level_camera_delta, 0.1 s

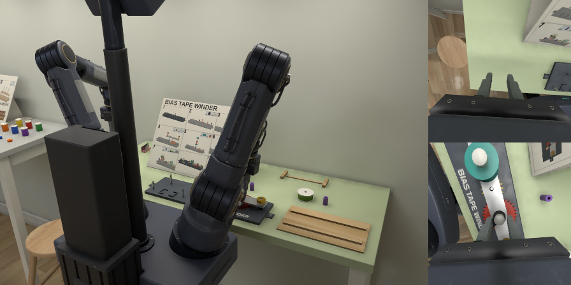R 76 595 1076, -11 99 8, 63 0 78, 31. L -400 512 1384, 0 100 0, 87 0 -49, 31. Base. Camera 663, -1 37 93, 100 2 0

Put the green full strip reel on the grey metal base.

R501485501500501500500 L500500500500500500500 B500500500
